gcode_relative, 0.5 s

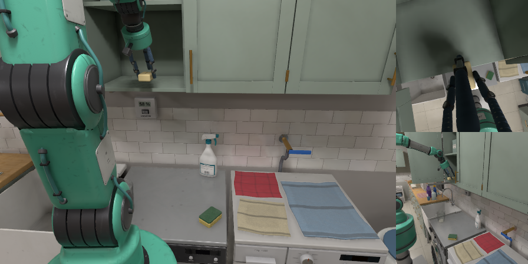R 661 -76 640, 49 -10 -87, 25 -94 25, 59. Camera -417 -177 802, 92 -9 -38, -11 -99 -1

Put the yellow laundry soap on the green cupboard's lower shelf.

G91 G1 X25.3 Y-4.9 Z-4.6 A0.0 B0.0 C0.0 S53.6
